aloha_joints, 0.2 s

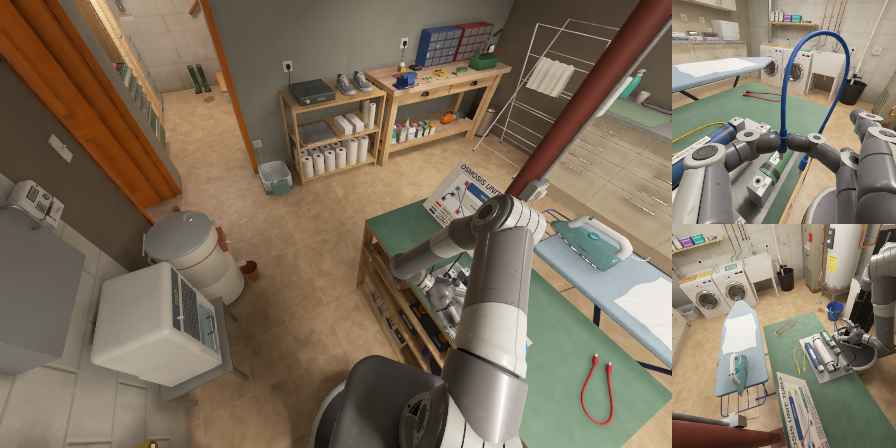R joints 9 71 23 107 145 -120 131, 430 -160 180, -27 -93 -25, -96 27 3, 5, tips 0 -17 157, 30 95 177, 0 12 159, -30 94 177. Torso joints 933. Base. Camera 13 181 998, 61 21 -76, 33 -95 0
[0.159, 1.236, 0.401, 1.862, 2.537, -2.100, 2.287, 0.03, 0.000, -0.017, 0.157, 0.030, 0.095, 0.177, 0.000, 0.012, 0.159, -0.030, 0.094, 0.177, 0.933, 0.000, 0.000, 0.000]

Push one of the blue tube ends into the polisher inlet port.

[0.130, 1.351, 0.349, 1.711, 2.562, -2.121, 2.273, 0.00, 0.000, -0.002, 0.149, 0.030, 0.095, 0.176, 0.000, -0.011, 0.144, -0.030, 0.094, 0.177, 0.933, 0.000, 0.000, 0.000]
